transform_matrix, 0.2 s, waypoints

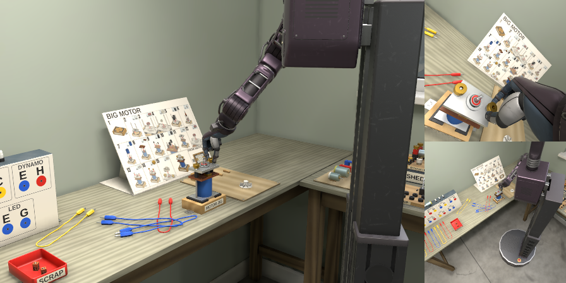R 347 -306 150, 0 -2 -100, 77 -64 1, 8, tips 13 25 104, 13 54 105, 6 38 53, -9 36 47, -19 35 42. Base. Camera 84 1118 599, 17 -95 -26, -98 -18 0
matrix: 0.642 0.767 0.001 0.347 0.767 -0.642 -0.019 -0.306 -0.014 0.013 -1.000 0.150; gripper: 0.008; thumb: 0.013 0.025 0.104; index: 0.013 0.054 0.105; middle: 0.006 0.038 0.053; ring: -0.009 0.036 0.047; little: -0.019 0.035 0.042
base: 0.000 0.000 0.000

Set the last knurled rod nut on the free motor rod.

matrix: 0.047 0.999 0.009 0.347 0.999 -0.046 -0.013 -0.307 -0.012 0.010 -1.000 0.156; gripper: 0.015; thumb: 0.013 0.021 0.104; index: 0.013 0.059 0.105; little: -0.018 0.035 0.042
